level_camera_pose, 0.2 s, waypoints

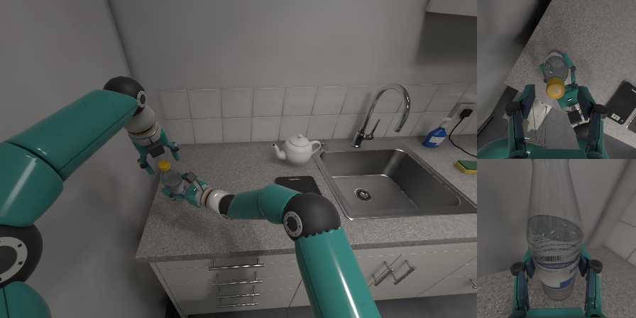R -224 506 494, -87 7 49, 45 -27 85, 58. L -213 374 448, -1 95 31, 82 -18 55, 67. Camera 1560, 0 63 78, 100 0 0
R444626374413507549545473585058 L447594362499595531582482555067

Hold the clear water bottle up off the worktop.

R444627371413509548545475586048 L447589358499594533582481555066
